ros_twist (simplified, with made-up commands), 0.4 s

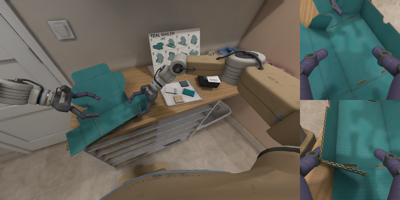R 424 -35 54, -14 74 -66, 93 33 17, 80, tips 0 -49 146, 0 48 147. L 440 138 112, 5 -76 -65, -99 4 -12, 73, tips 0 45 147, 0 -45 147. Base. Camera 100 -21 483, 63 -19 -76, -28 -96 0

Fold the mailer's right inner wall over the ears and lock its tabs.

right_twist: {linear: {x: 0.000, y: -0.001, z: 0.000}, angular: {x: 0.00, y: 0.00, z: 0.00}}
right_gripper: {position: 0.080}
right_thumb: {thumb_x: 0.000, thumb_y: 0.000, thumb_z: 0.000}
right_index: {index_x: 0.000, index_y: 0.000, index_z: 0.000}
left_twist: {linear: {x: 0.016, y: -0.208, z: -0.014}, angular: {x: 0.20, y: 0.19, z: 0.17}}
left_gripper: {position: 0.074}
left_thumb: {thumb_x: 0.000, thumb_y: 0.000, thumb_z: 0.000}
left_index: {index_x: 0.000, index_y: 0.000, index_z: 0.000}
cmd_vel: {linear: {x: 0.000, y: 0.000}, angular: {z: 0.000}}
